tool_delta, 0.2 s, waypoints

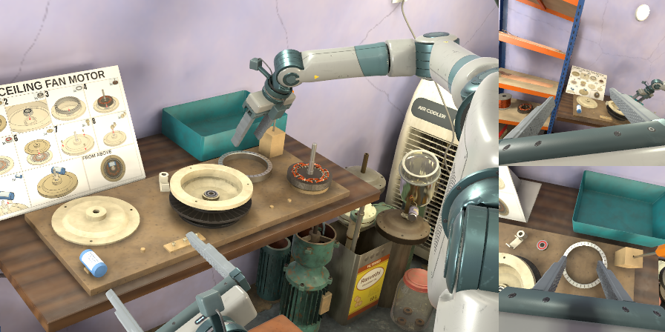R 75 794 1591, -30 90 32, 74 1 67, 70. L -74 613 774, -54 8 84, 74 -43 51, 128. Base. Camera 920, 5 48 87, 100 -10 0

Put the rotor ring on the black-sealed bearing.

R486517546494499510500 L500500500500500500500
